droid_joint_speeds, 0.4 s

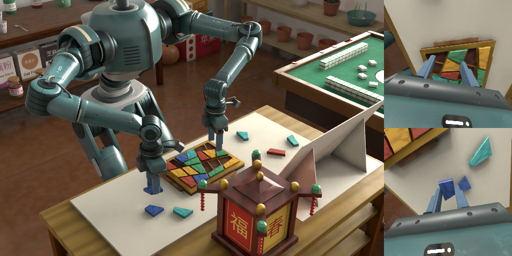R joints 96 55 -115 103 -92 70 -22, 444 -282 72, -1 -1 -100, 94 -34 0, 31. L joints 88 20 -106 98 -95 74 -39, 423 37 64, 0 0 -100, 89 -46 0, 59. Torso joints 351. Base. Camera 1298 -1035 991, -57 62 -53, 74 67 -1

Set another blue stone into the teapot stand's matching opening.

[-0.06, -0.72, 0.09, -0.16, 0.06, -0.01, -0.90, 0.76, 0.05, 0.48, -0.06, 0.20, 0.00, -0.04, -0.52, 0.46, -0.001, 0.000, 0.000, 0.000]
